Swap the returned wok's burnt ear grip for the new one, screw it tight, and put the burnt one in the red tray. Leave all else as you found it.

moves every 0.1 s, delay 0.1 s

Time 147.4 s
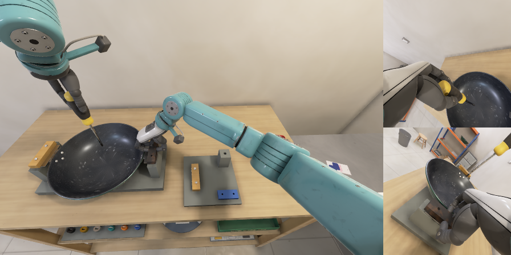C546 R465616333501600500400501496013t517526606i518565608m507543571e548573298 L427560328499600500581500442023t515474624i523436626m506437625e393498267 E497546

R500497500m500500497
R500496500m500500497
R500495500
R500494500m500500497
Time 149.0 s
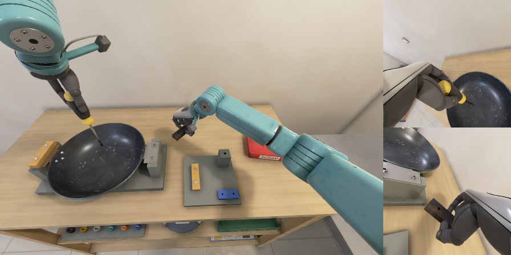C546 R492615357500600500425500566013t517527607i517566608m506544563e568575298 L427560328500600500581500442023t515474624i523436626m506437625e393498267 E497546

R507549507500506499500
R501544501
R499534499501500500500
R500525499
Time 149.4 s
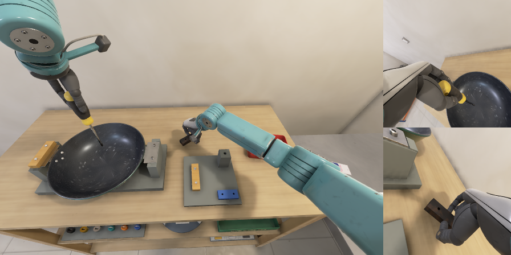C546 R499635363500600499440501580013t517527607i517566608m506544563e566582294 L427560328500600500581500442023t515474624i523436626m506437625e393498267 E497546

R500515500
hold
hold
hold
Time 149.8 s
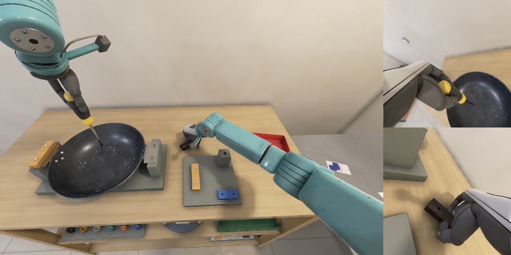C546 R499643363500600500440500580013t517527607i517566608m506544563e564584293 L427560328499600500581500442023t515474624i523436626m506437625e393498267 E497546

Rt500503499i501495498
Rt500501500i500499500
Rt500499500i500501500
Rt500498500i500502500
Rt500497501i500502500
Rt500497501i500503500
Rt499495500i499506499m500499504
Rt499497499i499505499m500500506
Rm500500506
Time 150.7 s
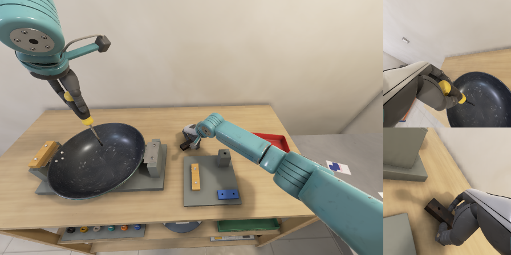C546 R499643363500600500440500580020t517523608i517570608m506544564e564584293 L427560328499600500581500442023t515474624i523436626m506437625e393498267 E497546

Rm500500506
Rm500500505
hold
R500495500m500500502
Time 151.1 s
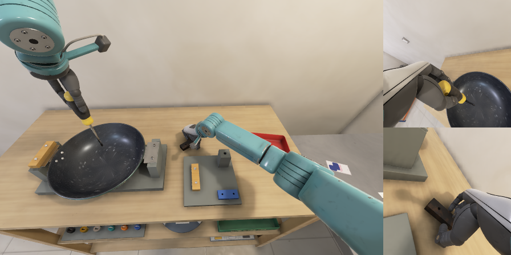C546 R499643363500600500440500580023t516521607i516573608m506544572e564584293 L427560328499600500581500442023t515474624i523436626m506437625e393498267 E497546

R500488500
R500478498
R500469494e513491505
R501465484500495500500
